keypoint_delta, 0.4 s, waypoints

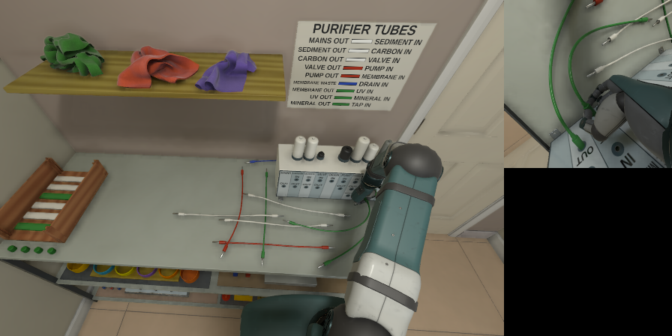R 503 830 558, 65 73 21, -74 67 -5, 0, tips 16 38 105, 19 59 107, 7 45 63. Base. Head 2 48. Camera 1710, 0 74 67, 100 0 0

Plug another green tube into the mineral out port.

R500500501500499501500499501t504520486i503480486m500501499 B500500500 E499500
